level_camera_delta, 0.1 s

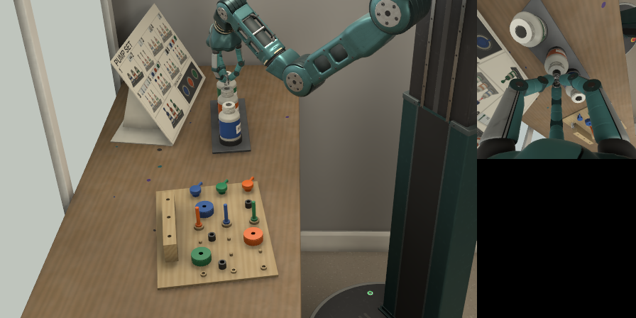R -79 923 1790, 0 100 0, 43 0 -90, 11, tips 0 -14 152, 12 7 152, -11 6 152. Base. Camera 1094, -3 56 83, 100 5 0

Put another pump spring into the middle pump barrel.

R500504500500500500489t500508496i489494494m511494494 B500500500
